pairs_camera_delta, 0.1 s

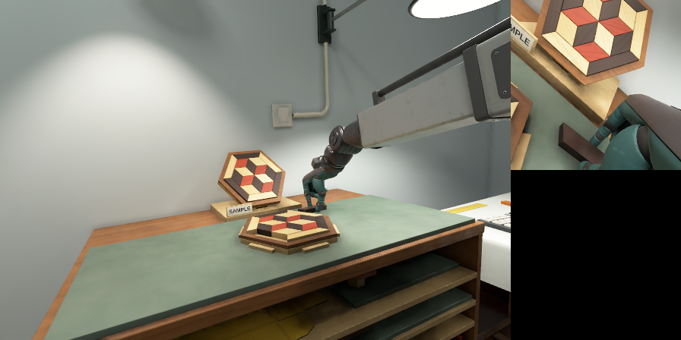R 176 108 794, 4 98 17, -45 -13 88, 7, tips 15 28 123, 16 64 122, 7 36 86, -8 31 78, -18 33 70. Base. Camera 1077, -6 -99 -13

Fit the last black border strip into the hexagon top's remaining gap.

position x=-1 y=-2 z=+1 rotation rx=+0.0 ry=-0.5 rz=+0.0 grip=-7 thumb thumb_x=+0 thumb_y=+8 thumb_z=-2 index index_x=+0 index_y=-4 index_z=+0 middle middle_x=+0 middle_y=+0 middle_z=+0 ring ring_x=+0 ring_y=+0 ring_z=+0 little little_x=+0 little_y=+0 little_z=+0 | base forward=+0 left=+0 turn_left=+0.0
